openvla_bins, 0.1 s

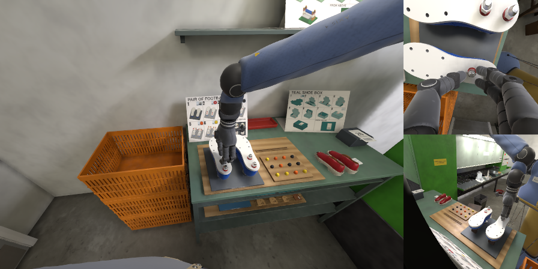R 100 99 630, 1 77 63, 26 61 -75, 19, tips 0 -22 177, 15 20 178, -15 20 178. Base. Camera 638, 0 -77 -64

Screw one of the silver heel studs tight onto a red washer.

128 128 129 128 99 104 32 128 128 128 128 128 128 128 128 128 128 128 128
